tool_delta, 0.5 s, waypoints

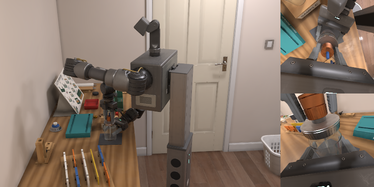R -212 960 1773, -68 25 -69, -71 0 70, 79. L -206 868 1779, 0 100 0, 78 0 -63, 45. Base. Camera 1016, 0 37 93, 100 1 0

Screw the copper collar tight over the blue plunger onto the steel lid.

R500500500500500500492 L500500500500500394500 B500500500
